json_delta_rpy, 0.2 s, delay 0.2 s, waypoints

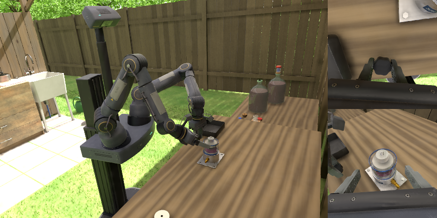R 532 -85 975, 61 55 -57, 67 -74 -1, 100. L 472 90 890, 0 0 -100, -41 -91 0, 36. Base. Camera 753 -1051 1560, -36 85 -37, 93 36 -8

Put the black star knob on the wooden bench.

{"right": {"position": {"x": 0.8, "y": -0.5, "z": -0.4}, "rotation": {"roll": -0.2, "pitch": 0.0, "yaw": -0.4}}, "left": {"position": {"x": 0.4, "y": -1.5, "z": 0.1}, "grip": 0.25}, "base": {"forward": 0.1, "left": 0.3, "turn_left": 0.0}}
